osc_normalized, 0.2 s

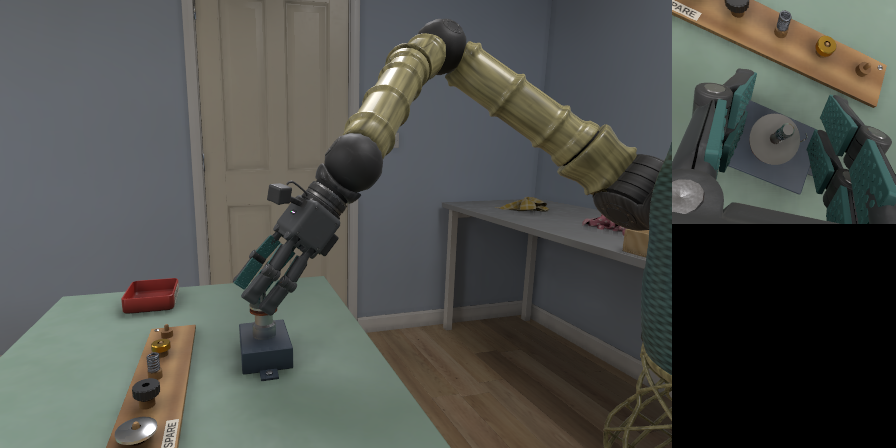R 873 -133 104, 64 7 -76, 12 -99 1, 53. Camera 931 462 313, -28 -94 -19, -96 28 0

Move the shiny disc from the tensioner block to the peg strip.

[-0.005, 0.000, 0.004, 0.000, 0.000, 0.000, 0.17]
